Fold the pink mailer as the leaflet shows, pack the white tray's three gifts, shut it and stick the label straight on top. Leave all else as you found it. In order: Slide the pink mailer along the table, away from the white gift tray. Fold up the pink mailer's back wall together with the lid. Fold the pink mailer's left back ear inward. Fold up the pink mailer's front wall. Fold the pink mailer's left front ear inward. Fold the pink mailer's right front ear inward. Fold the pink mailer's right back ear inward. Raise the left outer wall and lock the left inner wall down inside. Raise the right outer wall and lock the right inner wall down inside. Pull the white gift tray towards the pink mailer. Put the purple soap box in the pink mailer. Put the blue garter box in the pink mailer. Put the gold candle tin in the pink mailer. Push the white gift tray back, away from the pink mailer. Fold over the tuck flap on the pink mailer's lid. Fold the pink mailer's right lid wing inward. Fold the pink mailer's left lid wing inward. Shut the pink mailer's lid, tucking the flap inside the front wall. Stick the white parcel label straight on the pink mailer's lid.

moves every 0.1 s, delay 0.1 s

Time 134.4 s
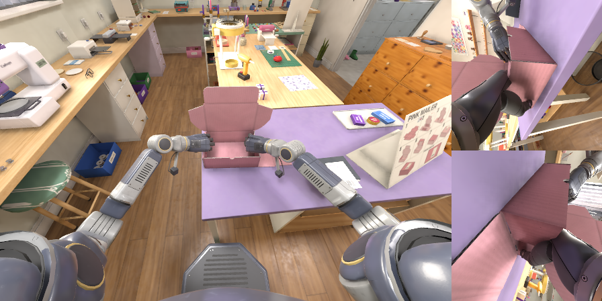C551 R532638370506559580400506503000t515537624i521552625m504550625r488549621l473549609e600609269 L475637365509576564401510503005t512463623i521444624m504443624r487443622l472441609e409618271 E498551

L498526501t504491498
L498527502t504492498i500503499m501500500
R498505500 L498527502t504493498
Li500502499
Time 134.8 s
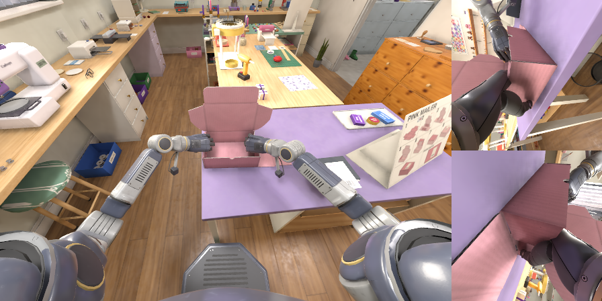C551 R532638370506559580400506503000t515537624i521552625m504550625r488549621l473549609e600609270 L475638365510577563401510503006t512464624i521444625m504443624r487443622l472442609e409618272 E498551

hold
Lt504493498m499500500
Lt504493499
hold
L498524502t504490497i500504499m500501500
Rt500510497 L498512502t505477490i500510496m501504498r501503499
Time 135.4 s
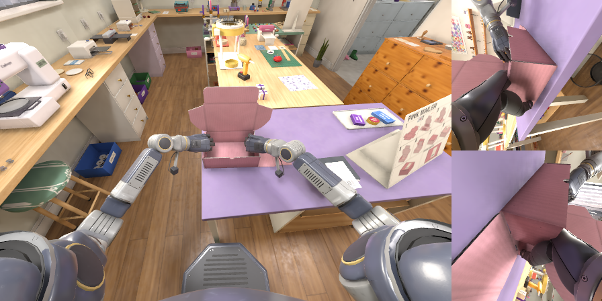C551 R532638370506559580400506503000t515537624i521552625m504550625r488549621l473549609e600609270 L476638365510578562401510503007t512465624i521444624m504443624r487443622l472442609e409618272 E498551

L498500502t507463481i499518492m501508496r501505498l501502499
L498498502t508461477i499520490m501509495r501506498e498502495
Lt507461478i498521490m500509496
Lm500509496
